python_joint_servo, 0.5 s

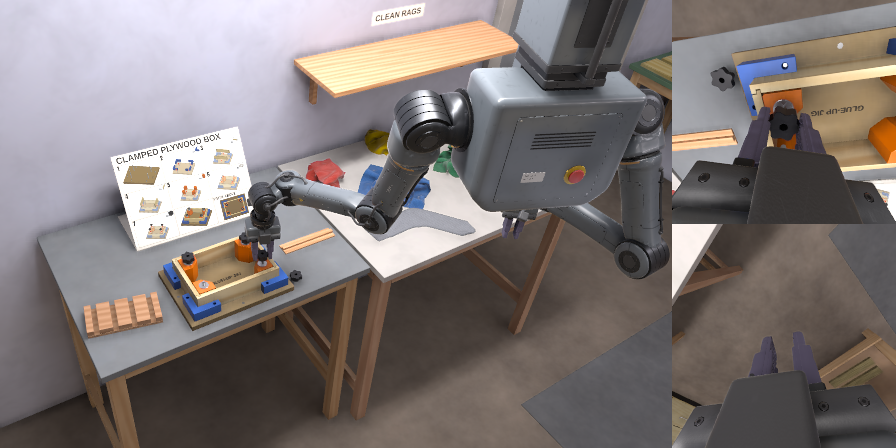R joints -32 12 -18 128 5 -94 30, 231 -180 228, 0 0 -100, -23 -97 0, 22. L joints 15 0 47 72 54 -77 83, 339 533 123, 0 0 -100, -4 100 0, 33. Torso joints 748. Base. Camera -1039 721 1420, 74 -21 -64, -21 -97 8
right.servo_j([-0.551, 0.213, -0.318, 2.233, 0.089, -1.642, 0.521])
right.gripper.move(0.022)
left.servo_j([0.263, -0.001, 0.820, 1.253, 0.942, -1.337, 1.449])
left.gripper.move(0.033)
torso.move(0.748)
base.move(0.000, 0.000, 0.000)

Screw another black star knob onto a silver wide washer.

left.servo_j([0.433, -0.040, 1.045, 1.171, 1.101, -1.129, 1.894])
left.gripper.move(0.000)
